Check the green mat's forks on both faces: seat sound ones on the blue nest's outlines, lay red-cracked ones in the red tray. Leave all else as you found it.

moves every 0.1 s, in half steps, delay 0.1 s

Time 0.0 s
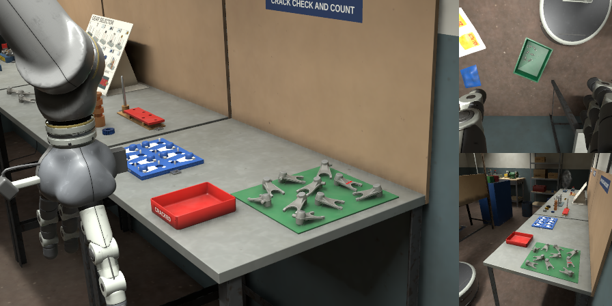C519 R449602444500600500449500586153t500408676i530590678m500590678r470590678e391454447

hold
B500500502
B500500509
B500500518
B500500527
R499500502 B500500535
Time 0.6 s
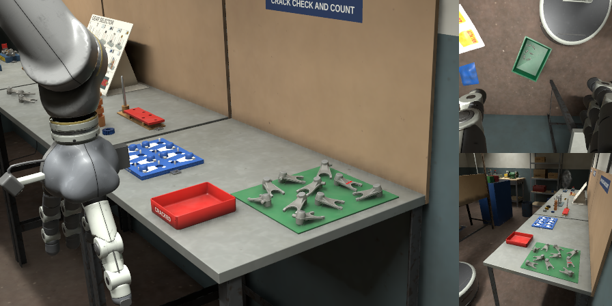C519 R450602448500600500446500584153t500408676i530590678m500590678r470590678e391454449

R499500502 B500500543
B500500550
B500500557
R501500503 B500500563
B500500568
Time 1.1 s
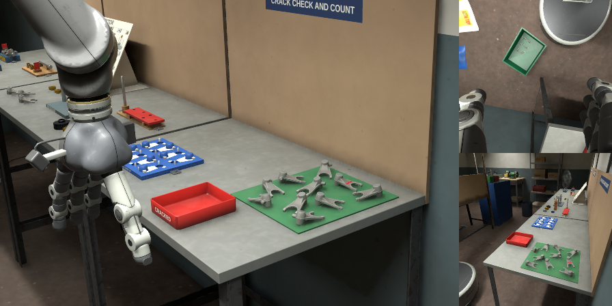C519 R449602473500600500431500572153t500408676i530590678m500590678r470590678e391454461

B500500572
B500500575
B500500578
B500500579
B500500580
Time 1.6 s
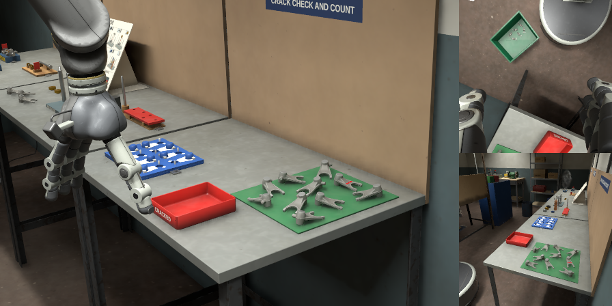C519 R440602510500600500413500550153t500408676i530590678m500590678r470590678e388454481

B500500579
B500500578
B500500575
B500500572
B500500568
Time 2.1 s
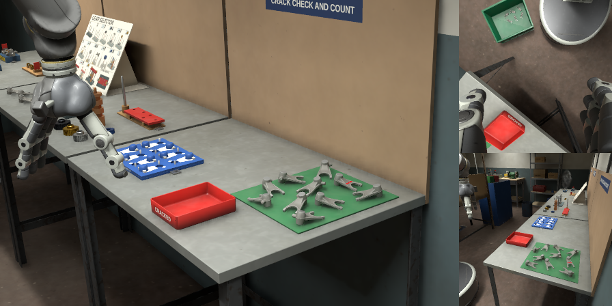C519 R419602543500600500402500522153t500408676i530590678m500590678r470590678e378454500

B500500562
B500500556
B500500549
B500500542
B500500534
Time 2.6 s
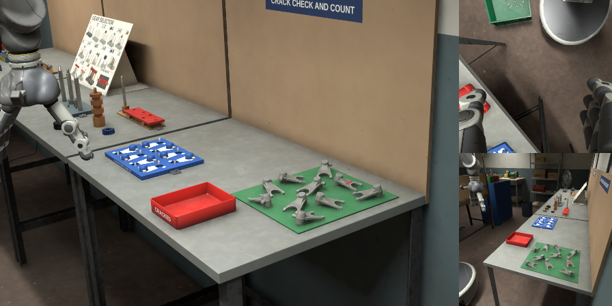C519 R398602562500600500400500499153t500408676i530590678m500590678r470590678e367454512

R502498498 B500500526
B500500517
R502500498 B500500509
B502500500
B508500491
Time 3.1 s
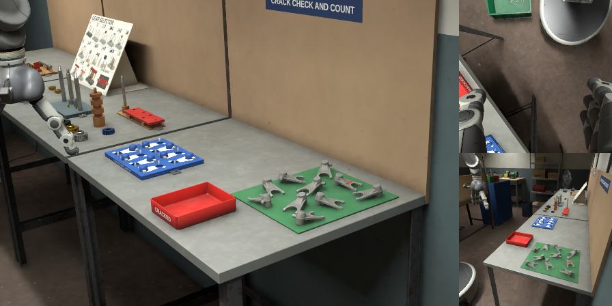C519 R390602567500600500400500492153t500408676i530590678m500590678r470590678e362454516

B515500481
B523499473
B531499465
R502500502 B537499459
R502500502 B543498451
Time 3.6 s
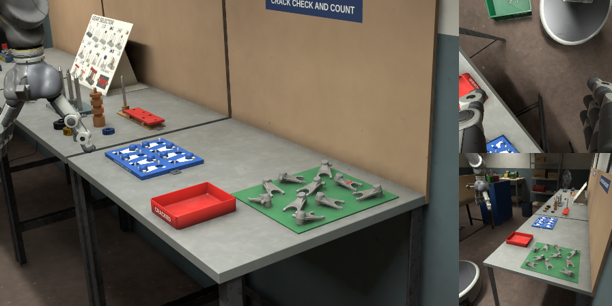C519 R400602572500600500400500502153t500408676i530590678m500590678r470590678e366454523

B549497443
R502502500 B554497439
B559497435
B562496430
R502500499 B565495425
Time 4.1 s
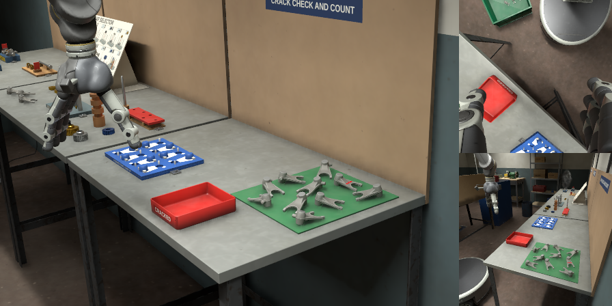C519 R426602580500600500403500525153t500408676i530590678m500590678r470590678e380454539

B567495424
B569495424
B570495423
B570495422
B567495424
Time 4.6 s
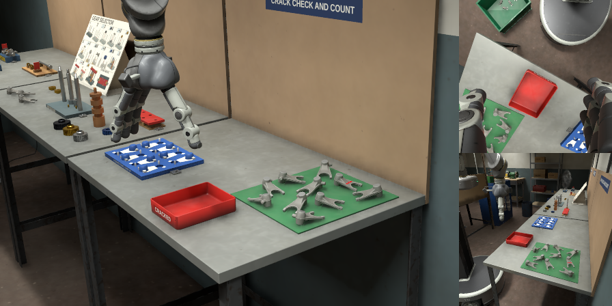C519 R460602581500600500415500553153t500408676i530590678m500590678r470590678e404454555

B565495426
B563495430
B559496435
B554496441
B549497445
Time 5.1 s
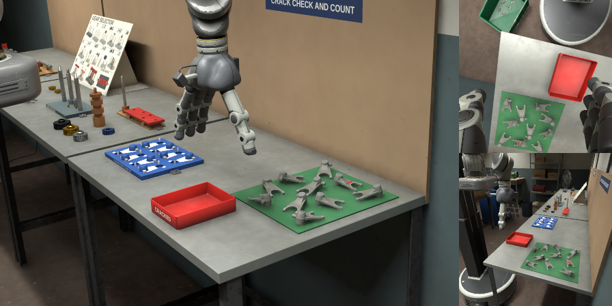C519 R491602573500600500433500574153t500408676i530590678m500590678r470590678e430454564

B544497452
R499500502 B538498459
B531498466
B523498474
B516499483
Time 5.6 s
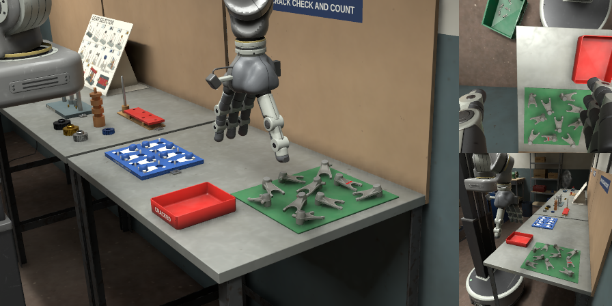C519 R508603563500600500447500585153t500408676i530590678m500590678r470590678e448454565

R497498501 B509499492
hold
hold
hold
hold
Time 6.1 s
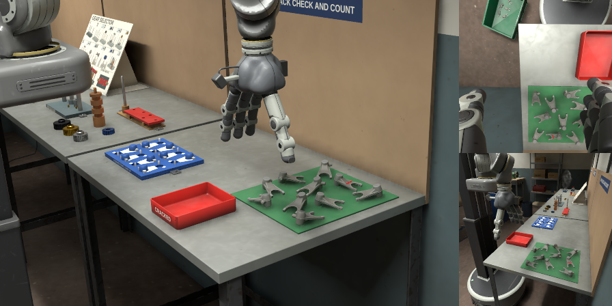C519 R511602563500600500448500586153t500408676i530590678m500590678r470590678e452454566

hold
hold
hold
hold
hold
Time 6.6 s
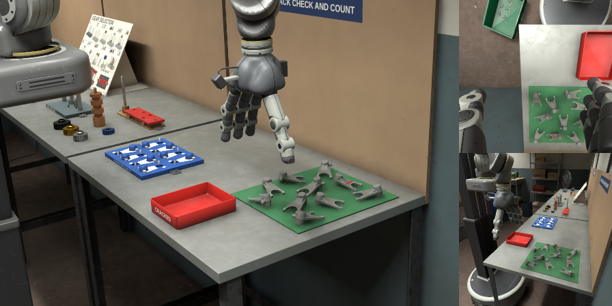C519 R511602562500600500449500586153t500408676i530590678m500590678r470590678e452454565

Ri500502499r500502499 B500500500
Ri500510495r500510495
Ri500520490r500520490
Ri500523487r500523487
Ri500524484r500524484
hold
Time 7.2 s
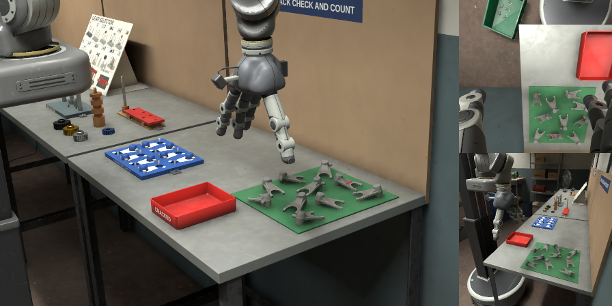C519 R511602562500600500449500586153t500407676i530612667m500590678r470612667e452454565

Ri500509492r500509492
Ri500503497r500503497
Ri500502498r500502498
R502502501t500508500i500503497m500493500r500503497
R505506504499498502500t500512500m500488500
